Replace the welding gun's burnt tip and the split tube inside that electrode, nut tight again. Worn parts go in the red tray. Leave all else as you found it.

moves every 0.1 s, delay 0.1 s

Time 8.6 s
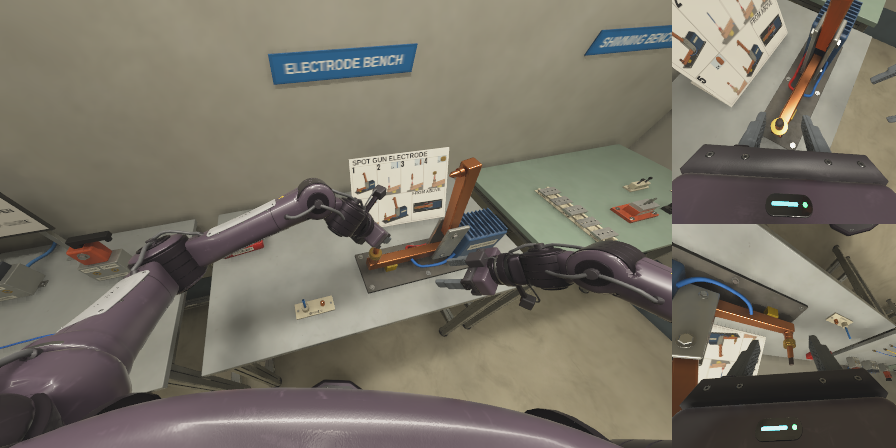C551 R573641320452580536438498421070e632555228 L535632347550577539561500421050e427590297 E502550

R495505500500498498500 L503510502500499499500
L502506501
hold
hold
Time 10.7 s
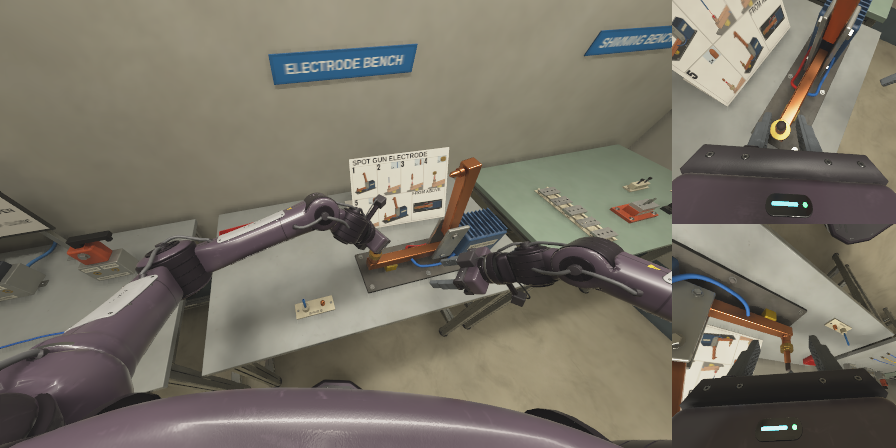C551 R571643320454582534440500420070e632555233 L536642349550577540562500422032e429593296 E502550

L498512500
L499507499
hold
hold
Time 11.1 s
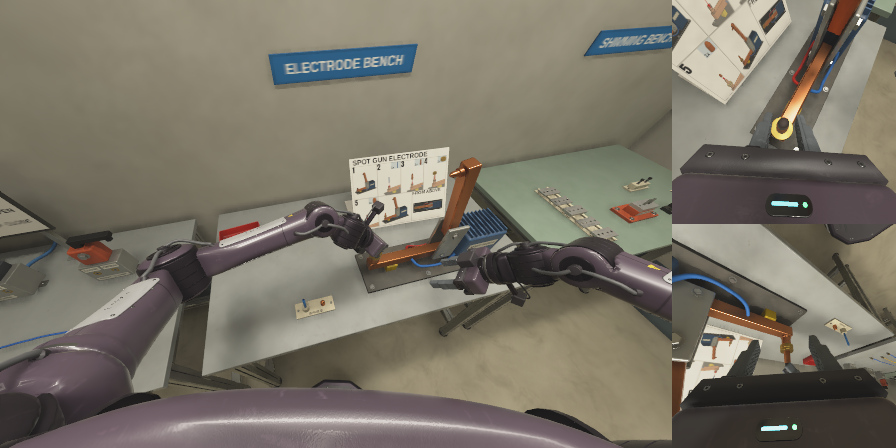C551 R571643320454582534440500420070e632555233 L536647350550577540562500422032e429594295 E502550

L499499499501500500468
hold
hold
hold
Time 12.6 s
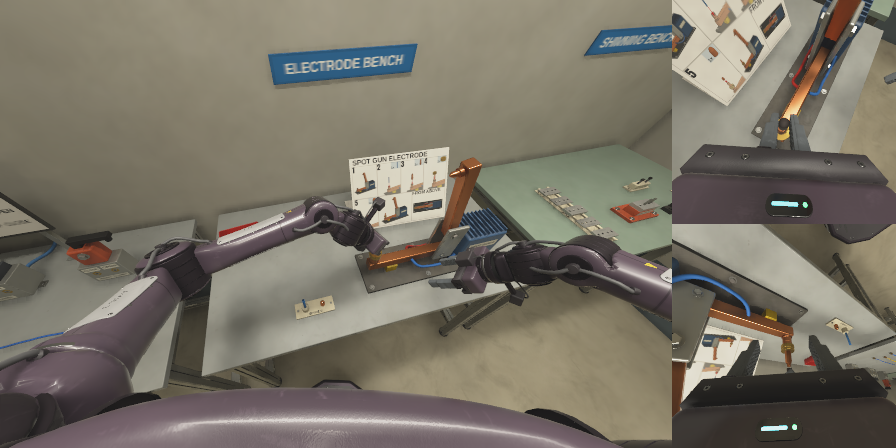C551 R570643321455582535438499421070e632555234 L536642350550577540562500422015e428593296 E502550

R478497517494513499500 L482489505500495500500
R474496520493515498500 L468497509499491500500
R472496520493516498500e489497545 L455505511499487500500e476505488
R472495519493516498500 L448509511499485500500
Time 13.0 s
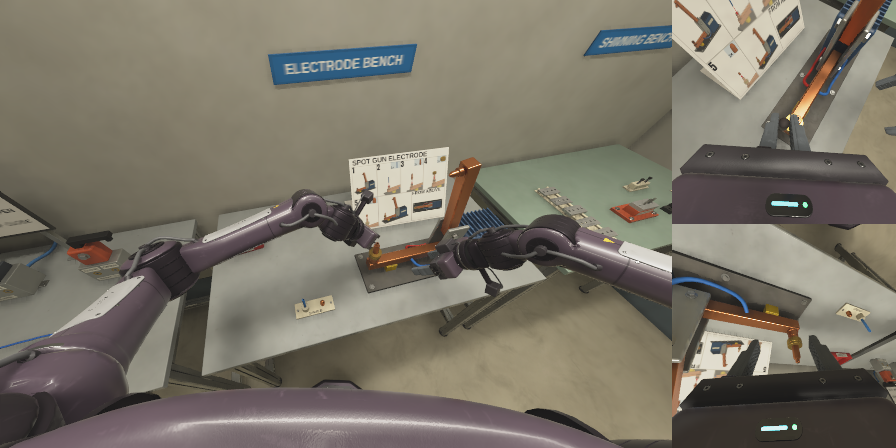C551 R560641329463586535424494435070e630556247 L525639353546577544570500429015e423592295 E502550

R473494517492516498500 L445510511499484500500
R477496514492516498500 L446510511499484500500
R481497513493517498500 L446512511499484501500
R485497510493517498500 L447511512499484501500
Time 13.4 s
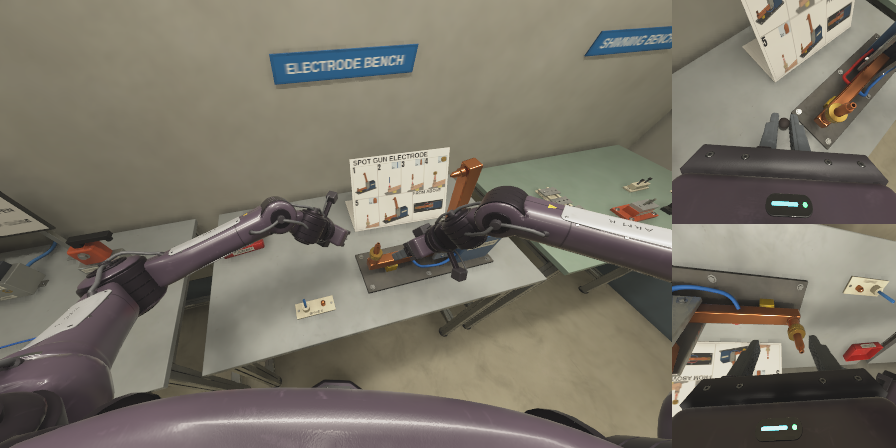C551 R552640336473591532412490454070e624554266 L506644357536578552583499445015e411593288 E502550

R488497508493516499500 L446511512499484500500
R489498507493516499500 L446511512500484500500
R489498507492516498500 L445512511500484500500
R489497506492516498500 L445511511499484500500
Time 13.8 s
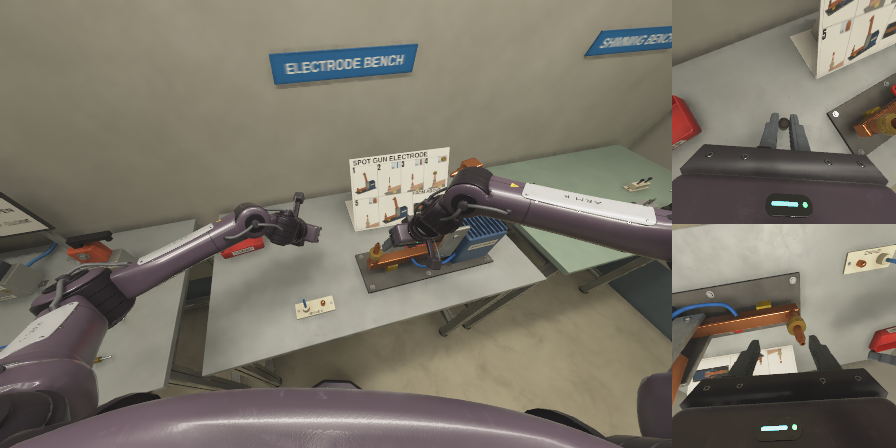C551 R545639341483595527402488482070e616554278 L479650364520579558595498470015e401592281 E502550

R489497506493516498500 L445511511499484501500
R490498506493516498500 L446511511499484501500
R492498505492516498500 L447511510499484500500
R492498504492516498500e474495519 L446511511499484500500
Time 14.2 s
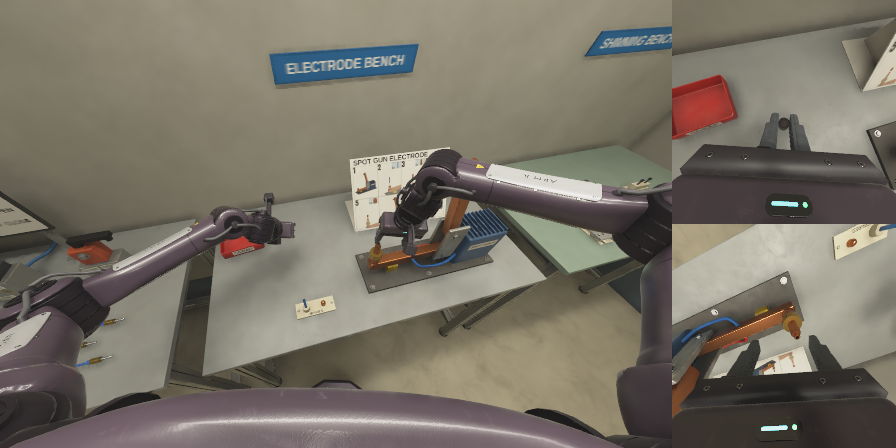C551 R541639344492598518401490508070e606553288 L455655369505580560600498494015e395590275 E502550

R492498504493516499500e474491517 L446511510499484501500
R492498504493516499500e473490516 L447511510499485501500
R493498504493516498500e472489515 L447511510499484501500
R493499504494515498500e474492513 L447511510499484500500
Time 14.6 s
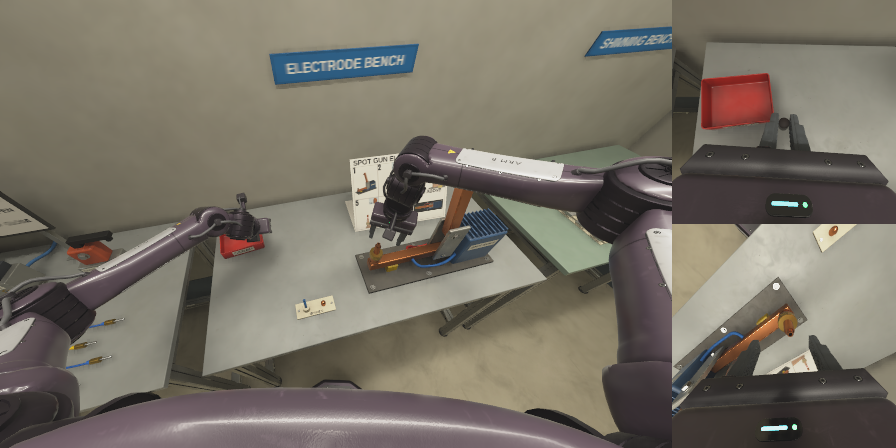C551 R537638346497600508406495533070e596550295 L431660374490581558598499517015e392589272 E502550

R494501503494513499500e475493511 L447511509500484500500
R496505501495509499500e481496508 L449510509500485501500
R498507501498505499500e485500506 L453512508499486501500
R500507500500503500500e492499503 L464516506499489500500
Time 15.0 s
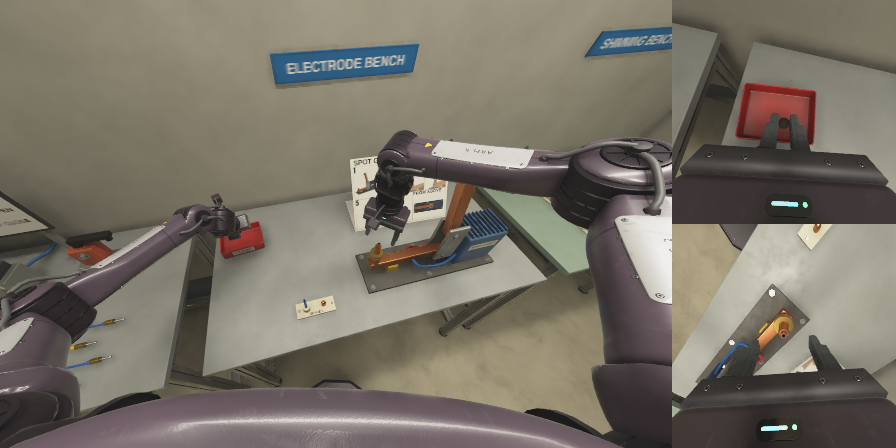C551 R535640348500600500413500549070e587546299 L408666379477582553592500540015e392589272 E502550

R502505499e494498502 L477519503500492500500
R502502498 L490516500
L498512498500499501500
L500506498
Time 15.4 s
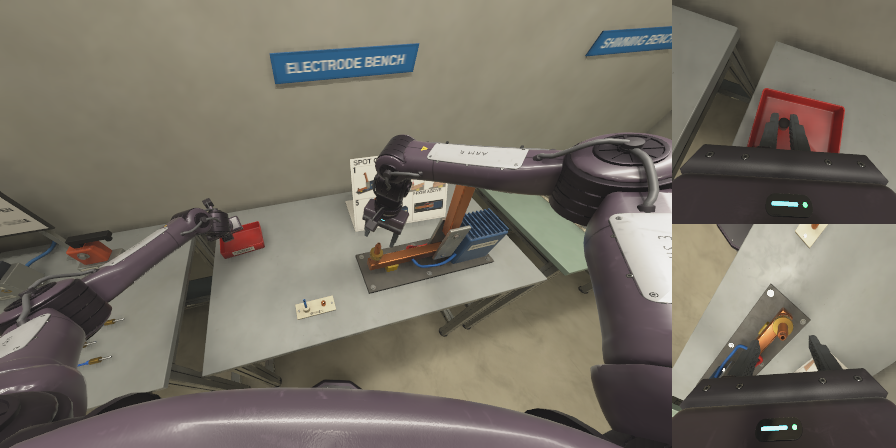C551 R535642348500600500413500550070e585545299 L399674381472582550587500549015e395591274 E502550

hold
hold
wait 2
R502500498 L502498499
R503500498 L503498499
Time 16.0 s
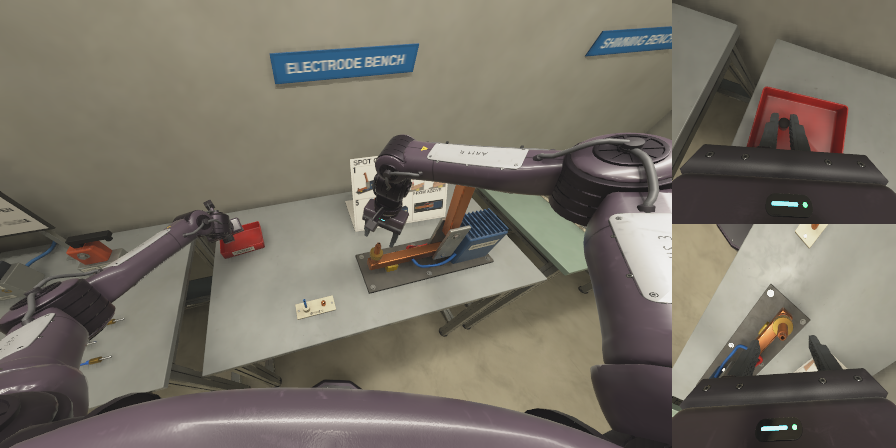C551 R535642348500600500413500550070e585545299 L399675381472582550587500549015e396591275 E502550

L503498499
hold
R502499499
hold
R501500498500500500486
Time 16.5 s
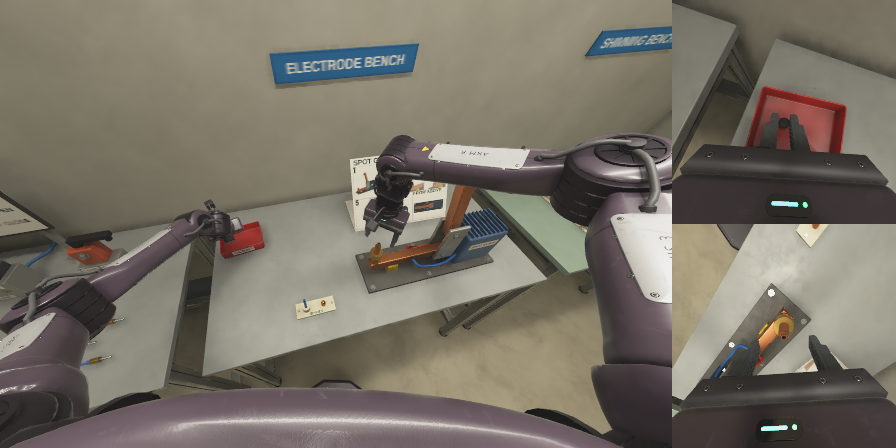C551 R535642348500600500413500550070e585546299 L399675381472582550587500549015e396591275 E502550

R501503498 L501501498
R501508498 L501505499
R501515499500499500500 L501511500
R502521500 L502515501
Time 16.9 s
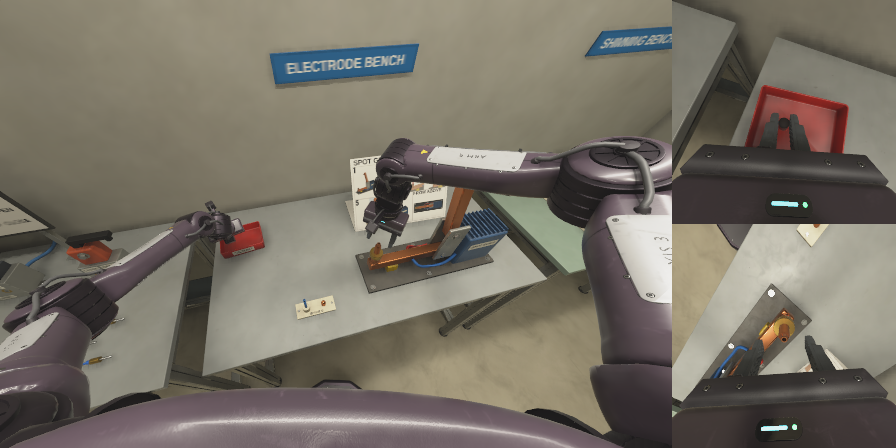C551 R535644348500600500413500550056e585546300 L399677381472582550587500549015e397592276 E502550

R502524500500499500500 L502518500
R501526499500498500500 L501518500
R501525499 L501516500
R502524498 L501511499
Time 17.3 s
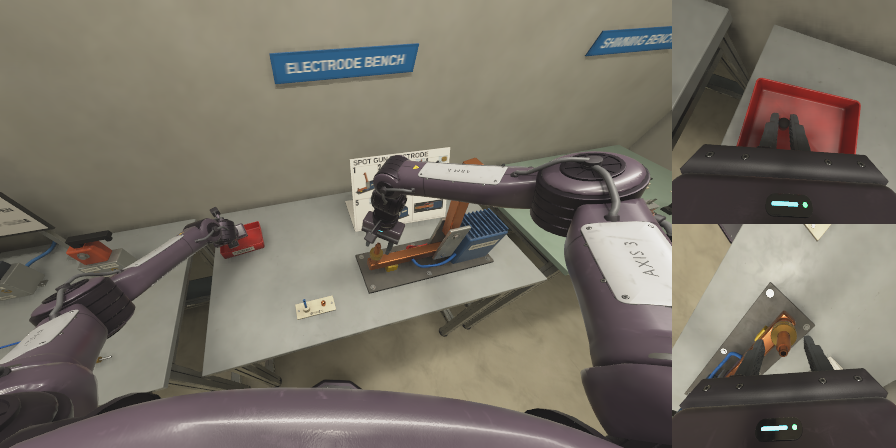C551 R535656348500600499412501548056e583552301 L399685382472582550587500549015e401595277 E502550

R501518498 L501506498
R501511499500499500500 L501503498
R501504499
hold
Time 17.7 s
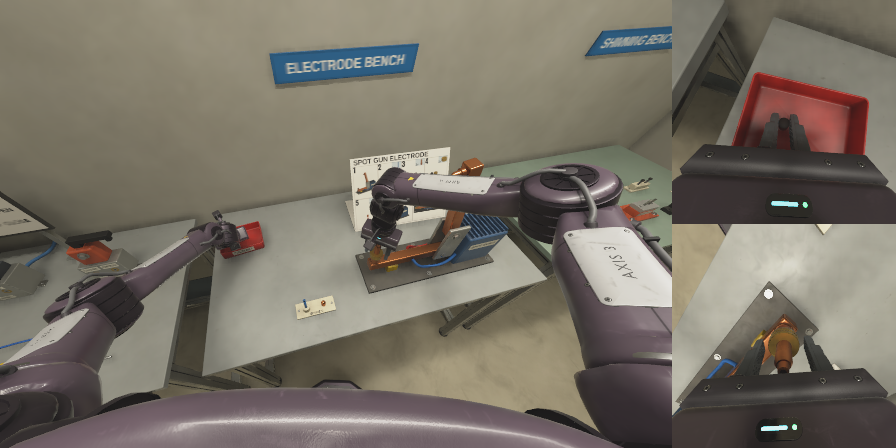C551 R536663348500600499412501547056e581557301 L399689382472582550587500549015e403596278 E502550

R501500499501500501460 L501498498500500500521
R501500499501500501460
R501499498500500500460
hold
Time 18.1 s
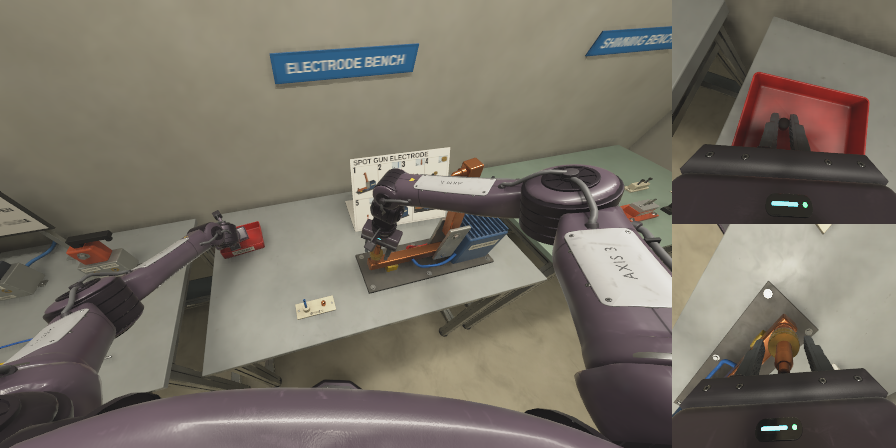C551 R536663348500600500412500547056e582557301 L399689382472582550587500549015e403596279 E502550

hold
R501499499500500500460
R501499499500500500490
R501499499500500500490
R501499499500500500490
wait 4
R501499499500478500500 L501494499
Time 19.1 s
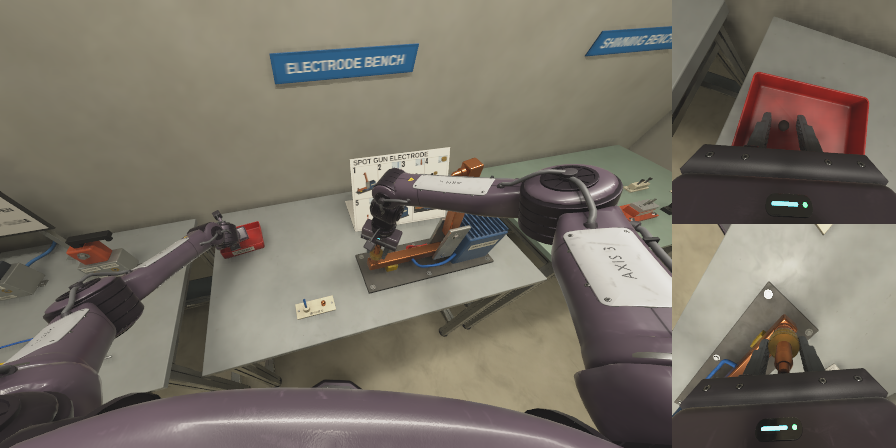C551 R535663348500600500412500547041e581557301 L399688382472582550587500549036e403596279 E502550

R501499499500456500500 L501489499
R501499499500448500500e489485505 L501481499
R502499499500448500500 L501475499
R502499499500448500500e492493502 L500472499
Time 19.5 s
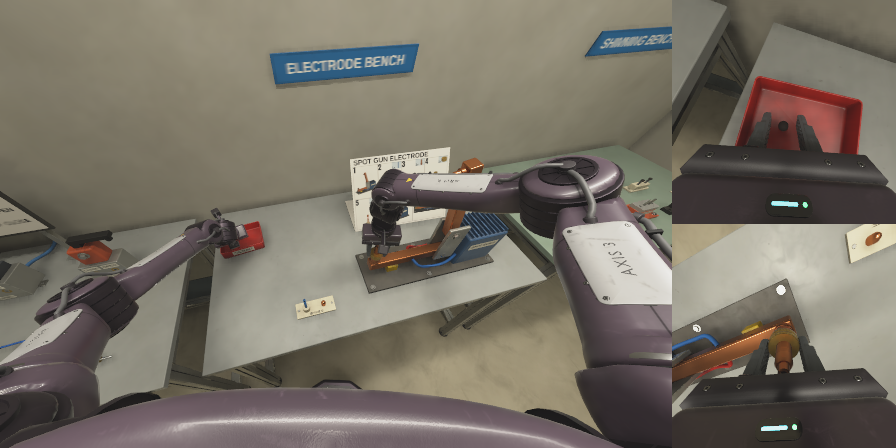C551 R535663348500600499400500496041e579553302 L400684382472582550587500549036e401595278 E502550

R502499499500448499500e497503502 L501473498
R503499499500448499500 L502478499
R503499499500448500500e496500501 L502486499
R503499499501447500500e500502500 L501493499
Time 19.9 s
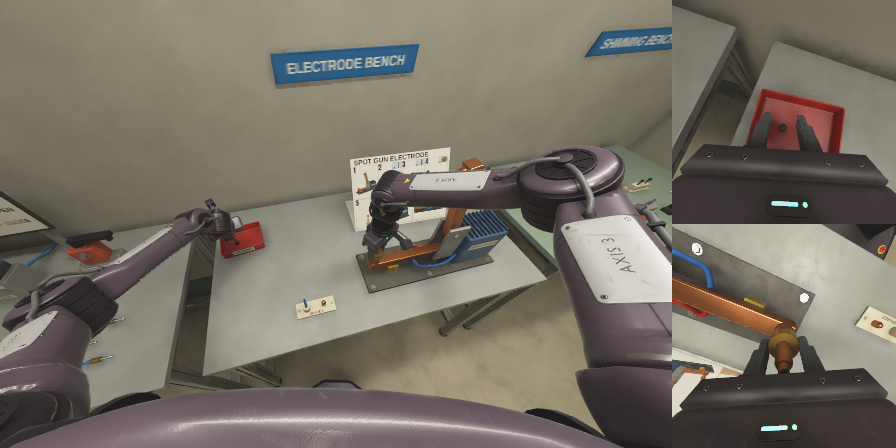C551 R535663348500600499433500426041e578551302 L400674382472582550587500549036e397591276 E502550

R504499500500447500500e499502501
R504499500500448499500e496500502
R504499500501448499500e497500501
R504499501501448499500e493498501
